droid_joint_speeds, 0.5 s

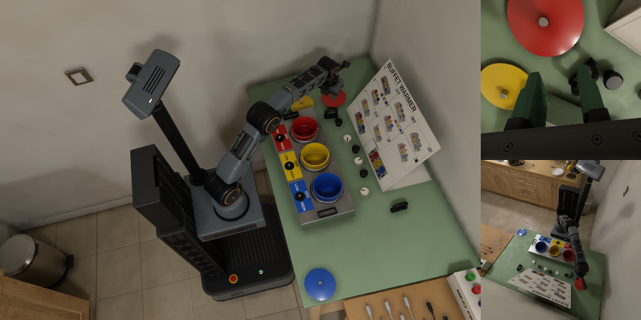R joints -31 46 55 2 69 -11, 592 321 970, 14 12 -98, 65 -76 0, 34. Torso joints 428. Base. Camera 221 -650 2240, -5 51 -86, 97 -20 -17

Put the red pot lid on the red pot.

[-0.08, 0.38, -0.45, -0.09, -0.19, 0.40, 0.64, 0.000, 0.000, 0.000, 0.000]
